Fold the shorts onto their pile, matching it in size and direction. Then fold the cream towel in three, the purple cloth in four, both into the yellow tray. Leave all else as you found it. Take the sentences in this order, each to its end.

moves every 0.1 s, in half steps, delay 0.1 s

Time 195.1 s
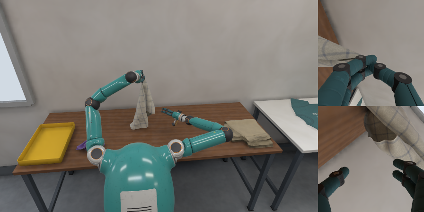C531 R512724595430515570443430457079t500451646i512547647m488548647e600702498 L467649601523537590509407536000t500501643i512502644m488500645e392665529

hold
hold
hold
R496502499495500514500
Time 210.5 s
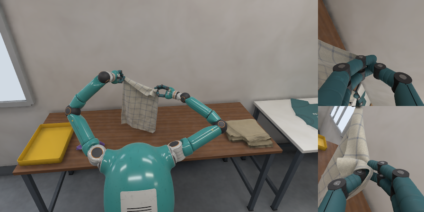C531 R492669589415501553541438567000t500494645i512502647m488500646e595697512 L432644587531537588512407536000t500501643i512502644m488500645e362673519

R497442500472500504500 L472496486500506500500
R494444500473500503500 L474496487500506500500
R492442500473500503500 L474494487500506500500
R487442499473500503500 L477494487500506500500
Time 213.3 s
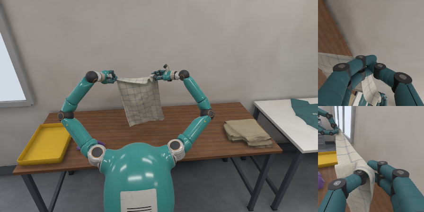C531 R487642588414521547542476587000t500495645i512502647m488501646e577686531 L420642581538538585515407534000t500501643i512502644m488500645e353677513

hold
hold
hold
hold
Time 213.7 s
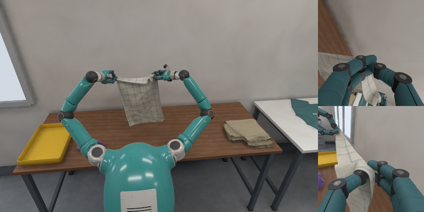C531 R487642588414521547542476587000t500495645i512502647m488501646e577686531 L420642581538538585515407534000t500501643i512502644m488500645e353677513

hold
hold
hold
hold
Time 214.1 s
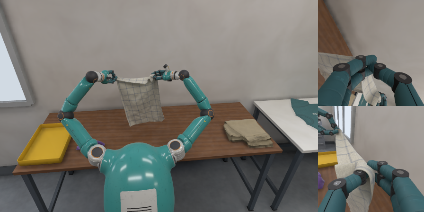C531 R487642588414521547542476587000t500495645i512502647m488501646e577686531 L420642581538538585515407534000t500501643i512502644m488500645e353677513

hold
hold
hold
hold
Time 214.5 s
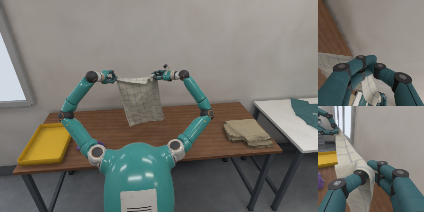C531 R487642588414521547542476587000t500495645i512502647m488501646e577686531 L420642581538538585515407534000t500501643i512502644m488500645e353677513

hold
hold
hold
hold
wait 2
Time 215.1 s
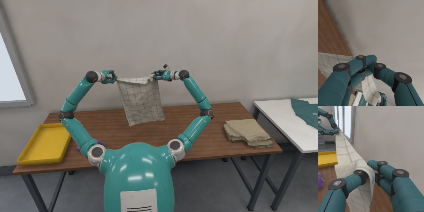C531 R487642588414521547542476587000t500495645i512502647m488501646e577686531 L420642581538538585515407534000t500501643i512502644m488500645e353677513

hold
hold
hold
hold
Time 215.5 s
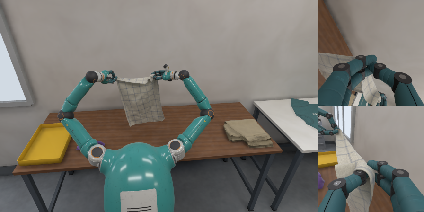C531 R487642588414521547542476587000t500495645i512502647m488501646e577686531 L420642581538538585515407534000t500501643i512502644m488500645e353677513

hold
hold
hold
hold
B497500500
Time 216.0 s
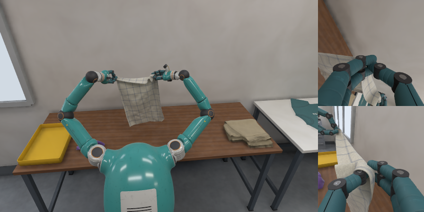C531 R487642588414521547542476587000t500495645i512502647m488501646e577686531 L420642581538538585515407534000t500501643i512502644m488500645e353677513

B487500501
B471500502
R501496490 B457500503
B449500503
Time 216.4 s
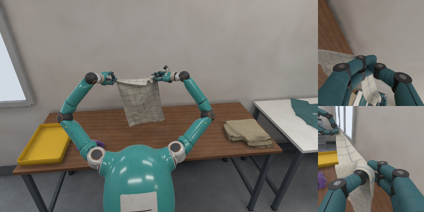C531 R487643582414521547542476588000t500495645i512502647m488501646e577686526 L420643574538538584515408535000t500501643i512502644m488500645e354677507

B451499503
B459499502
B474500501
hold
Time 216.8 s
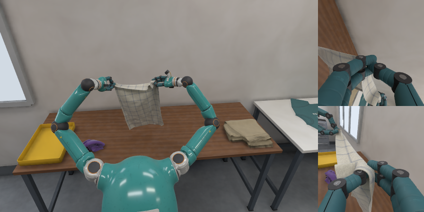C531 R489642560414521547542476588000t500495645i512502647m488501646e579686506 L422642552537537585515407534000t500501643i512502644m488500645e355677486

hold
hold
hold
hold
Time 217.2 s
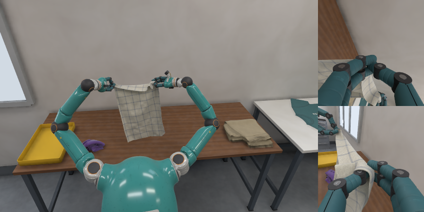C531 R488643561414521546542476588000t500495645i512502647m488501646e579686504 L422642553537538585515407535000t500501643i512502644m488500645e355677483

hold
hold
hold
hold
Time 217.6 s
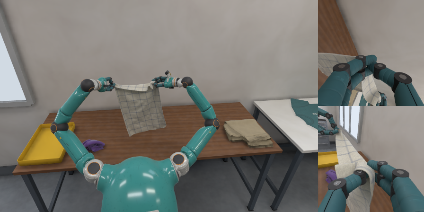C531 R489642560414521546541476588000t500495645i512502647m488501646e579686504 L422642552537538585515407535000t500501643i512502644m488500645e355677483

hold
R503506479508502500500 L503500479506504497500
R507512457518502501500 L505500459511506494500
R508512447523502502500 L508500447514508494500
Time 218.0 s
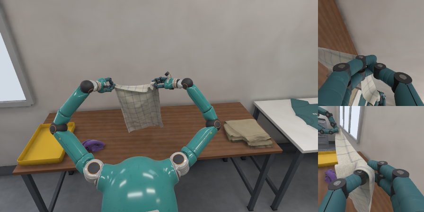C531 R489643557414519548542472586000t500495645i512502647m488501646e581687503 L422642549539535585514406532000t500501643i512502644m488500645e354677482

R506512449521502501500 L509500449514510494500
R506514449523504499500 L508500453512510492500
R506514449523504499500 L508500453511508494500
R506512449521502501500 L508500450511508494500
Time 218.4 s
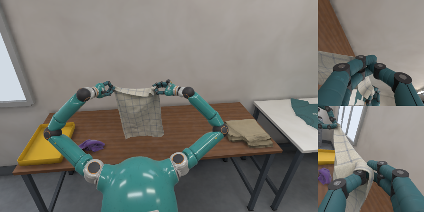C531 R490646546416510553544458579000t500495645i512501646m488501646e590690493 L424642539546524586510403521000t500501643i512502644m488500645e348681476

R506514449521502501500 L508500450512510492500
R506514449523502499500 L508500453512510492500
R506514449523502499500 L509500451514508494500
R508514450521502501500 L508500450513508495500e478510456
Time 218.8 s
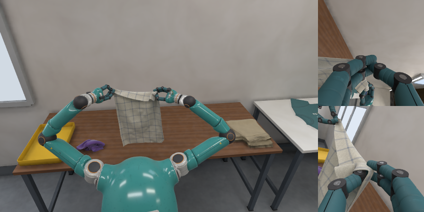C531 R492649535417501555546445570000t500495645i512501646m488501647e597691481 L426641528552513584506401511000t500501643i512502644m488501645e342685469

R505514453520502499500 L507500454511508494500
R502508472 L504498471507506495500
R500502492503500500500
hold
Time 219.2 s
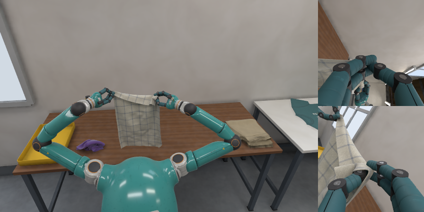C531 R493651527417495556547438563000t500495645i512500646m488501647e601692469 L427641520556505583503400504000t500501643i512502644m488501645e338687462

hold
hold
hold
hold
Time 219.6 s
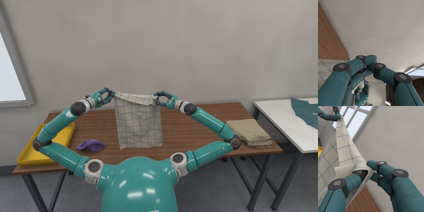C531 R493651527417495556547438563000t500495645i512500646m488501647e601692469 L427641520556505583503400504000t500501643i512502644m488501645e338687462

R499522513500500497500 L499522513499500501500
R497544524498500496500 L498544523497500503500
R496552529498500496500 L496552529496500502500
R497550530497500494500 L496548529496500502500
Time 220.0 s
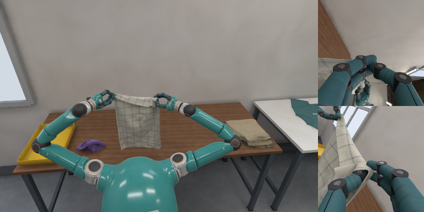C531 R492657530417497556546438563000t500495645i512500646m488501647e601692468 L427647523556507583504400506000t500501643i512502644m488501645e337688460

R497546530497500494500 L497546530494500503500
R497544530497500494500 L497544533494500503500
R497542533497502494500 L496542537494496503500
R496540534497504494500 L496540537493494505500
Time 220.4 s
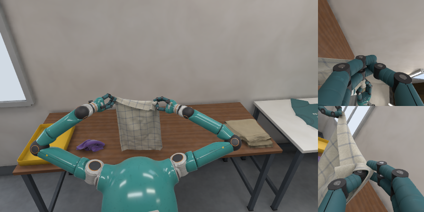C531 R492667537417501556543437565000t500495645i512500646m488501647e601692468 L426657530555511583506401509000t500501643i512502644m488501645e336691458

R496538537495504493500 L496538540493494505500
R496536537495504493500 L495536541494494503500
R496534537495504493500 L496536543494494503500
R496532537495502493500 L496534543493494505500e507502522
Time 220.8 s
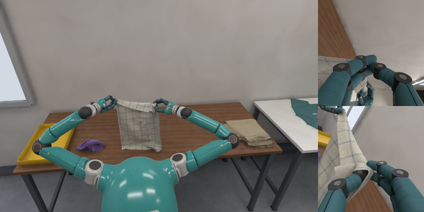C531 R491675545419506558542437565000t500495645i512500646m488501647e600693473 L425665539551516584508401514000t500501643i512502644m488501645e336693461

R497532538495502493500 L495534547492492503500
R497532538495504493500 L495530547494492503500
R495532538497504494500 L495532547493494505500
R496532540497504494500e490504526 L493534546493494505500
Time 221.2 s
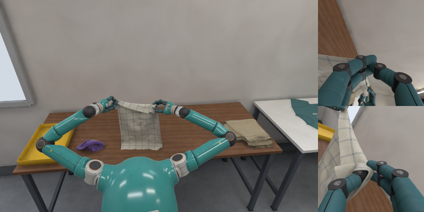C531 R490682553421512559540437567000t500495645i512500646m488501647e598695480 L424673549546522586510403520000t500501643i512502644m488501645e338694467

R496532540495504493500 L493534546494494503500
R496530537495504493500 L496534545494494503500
R497534538495504493500 L496534545492492503500
R496532540497504492500 L495534544492494503500
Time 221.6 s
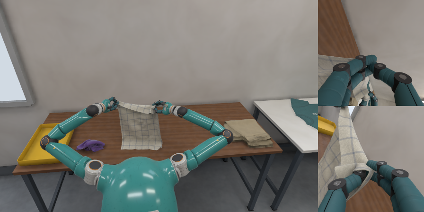C531 R489690561423518561539438568000t500495645i512500646m488501647e596697486 L423681559541528587512404525000t500501643i512502644m488500645e340696474

R495534538498502493500 L495536544494496503500
R496536537497500494500 L495538541496498502500
R497536538 L495536541496498502500
R497534538498500496500 L495536541496500502500e508506515
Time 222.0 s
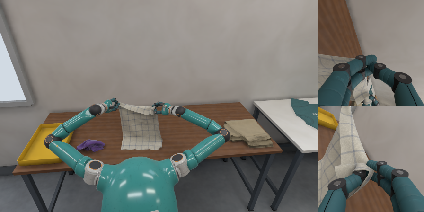C531 R488697570424523561537437569000t500495645i512500646m488501646e594699492 L422689569539533586513406530000t500501643i512502644m488500645e342699479

R497536538497502494500 L495538541496500502500e506508514
R496536537497502494500 L495538541496500502500
R495536538497500494500 L496540543494500503500
R495536538498500496500 L495538541494500503500
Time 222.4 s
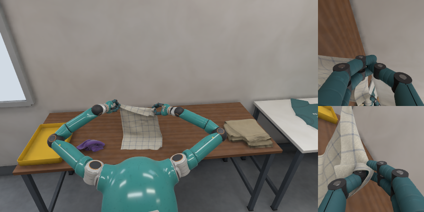C531 R487705578425527561535437570000t500495645i512500646m488501646e591702498 L421697578538536585515407533000t500501643i512502644m488500645e344702483

R497538538498500496500 L495538541496500502500
R497536538497500494500 L495538541496500502500
R497536538497500494500 L495538541496500502500
R496536537498500496500 L496538540496500502500
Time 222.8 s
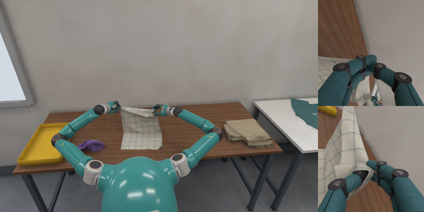C531 R487713587426530560532438571000t500495645i512500646m488501646e587706503 L420706587538540584516408537000t500501643i512502644m488500645e347705488

R495536538498500496500 L496540540496500502500
R496536540497500494500 L496540540494500503500
R497538538497500494500 L496540540
R497540538498500496500e481512521 L495540538496500502500
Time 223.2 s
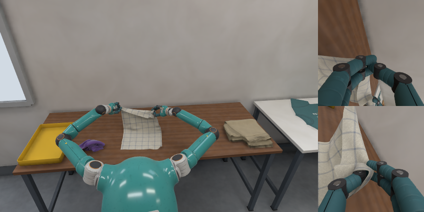C531 R486721595427534559529438573000t500495645i512500646m488501646e583710509 L419714596537544582518410540000t500501643i512502644m488500645e350709493

R496538537498500496500e478512521 L495540538494500503500e516510518
R496534537497502494500 L495536538e519504520
R498518523 L498518523499498501500
hold
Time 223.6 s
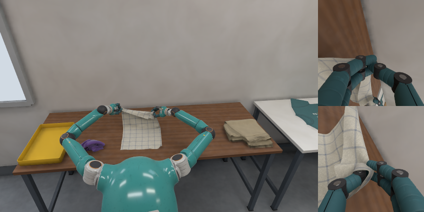C531 R485729603428538558528438574000t500495645i512500646m488501646e578713513 L418723604536547581519412542000t500501643i512502644m488500646e354711497

R501498499 L499498499
hold
hold
hold
hold
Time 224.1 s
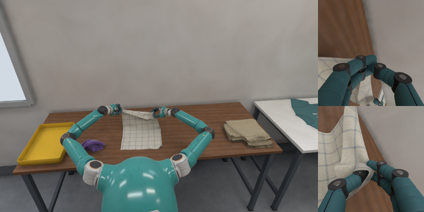C531 R485729603428538559528438574000t500495645i512500646m488501647e578714514 L418723604536547581519412543000t500501643i512502644m488500646e354712498

R500500500
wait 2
R501502499504494496500 L501502496500502500500
R503506494508488491500 L504504487497502500500
R504508493511486488500 L503508481
R504510493512484490500 L505510480499502501500
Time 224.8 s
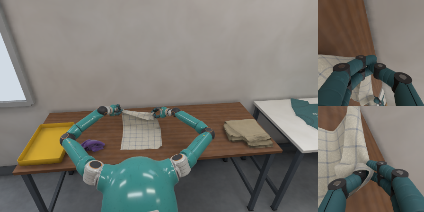C531 R485730602427538556521434572000t500495645i512500646m488501647e578715514 L419724602536548580519412544000t500501643i512502644m488500646e354712497

R504510493512484490500 L503512481497502503500
R504512493511486488500 L503510481496502502500
R502512491512486487500 L503512481
R504514490512484487500 L505514480497502500500
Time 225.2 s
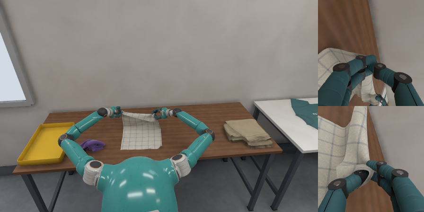C531 R486732601424540551507427568000t500495645i512500646m488501647e579718513 L419726598536550579521413545000t500501643i512502644m488500646e352712495

R505514491511484488500 L506518481496502502500
R504516493511484488500 L505518483
R504516493512484490500 L503518481497502500500
R505516491512486490500 L503518479497502500500
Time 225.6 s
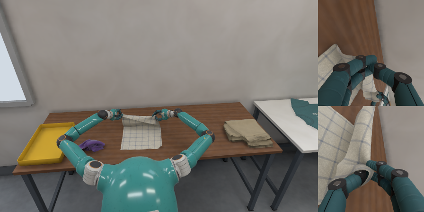C531 R487736599422543546492421561000t500495645i512500646m488501647e579720513 L420730594537552577522414547000t500501643i512502644m488500646e350713494

R505516491511486488500 L505518480497502503500
R504516493512484487500 L505520480497502503500
R504518493512484487500 L503520481496502502500
R504518493511484488500 L503520481496502502500
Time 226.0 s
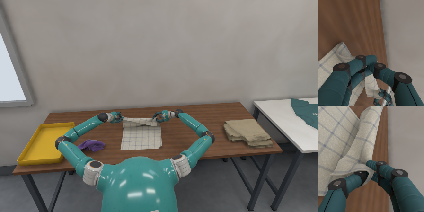C531 R488739597421546541479417552000t500495645i512500646m488502647e579723513 L421734589537553576524416548000t500501643i512502644m488500646e348714492

R502518491509484490500 L505522480496502502500
R504520490509482490500 L506526481494502503500
R505520491508482488500 L506526481494502503500
R505522494508484488500 L506528481493502502500
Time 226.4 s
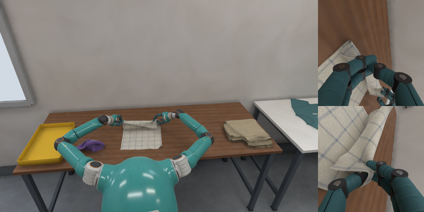C531 R489744595420549534466416542000t500495645i512500646m488502647e578725514 L422739585537557573526418551000t500501643i512502644m488500646e347715490

R504524493509484490500 L505530480493502502500e495496493
R504526493509482490500 L503532481493502505500e497498497
R505524491508482488500e493504507 L505532480494504503500
R505530491508482488500 L505538480494502503500
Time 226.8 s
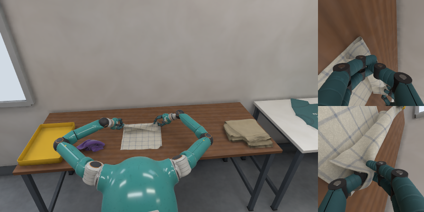C531 R490750593420554527454417531000t500495645i512499646m488502647e577727514 L423746580537561570529421554000t500501643i512502644m488500646e347715489

R504520493509484490500 L503530481494502503500
R504534490507482490500 L506542479492502503500
R504530493508482488500 L506538481494502503500
R504530493508484488500 L506538481494504503500
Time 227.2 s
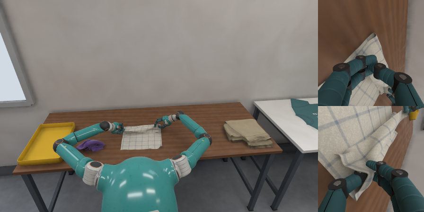C531 R491755591421559520445419519000t500495645i512499646m488502647e576729515 L424754576537565567531424557000t500501643i512502644m488500646e346717489

R503520494507488493500 L502528486
R503510497 L501512493
hold
L500500500
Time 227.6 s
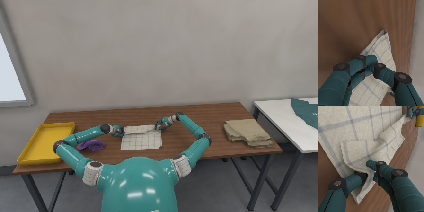C531 R491759590423561517440421513000t500495645i512499646m488502647e575730516 L425759574537566565532425558000t500501643i512502644m488500646e345719488

hold
L500498503
R500498500 L499486513
R499496501 L498474523
R499494501 L496468529
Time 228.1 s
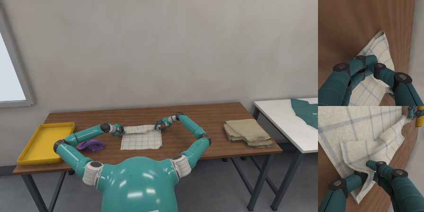C531 R491759590423561517440421513000t500495645i512499646m488502647e575730516 L425757575537566565532425558000t500501643i512502644m488500646e346719489

R499494501 L497470530499500501500
R501494501 L499472531
R500494503 L499474531500498500500
R500494503 L496478531
